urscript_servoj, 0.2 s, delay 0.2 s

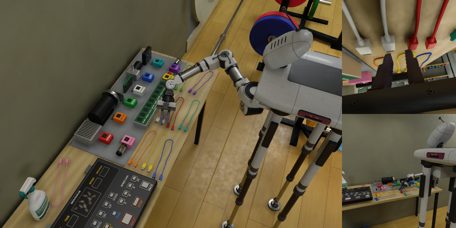R joints 56 95 -107 105 137 -53 103, 691 111 881, -16 69 -70, -98 -22 0, 22. Torso joints 647. Base. Camera 209 1309 2415, 23 -62 -75, -92 -39 4
servoj([0.9690, 1.6531, -1.8653, 1.8280, 2.3898, -0.9170, 1.8003])
rq_move(204)
set_torso([0.647])
set_base([0.000, 0.000, 0.0000])

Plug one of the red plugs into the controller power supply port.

servoj([1.0445, 1.6843, -1.8394, 1.9130, 2.3928, -0.9231, 1.8177])
set_base([0.000, 0.000, 0.0001])
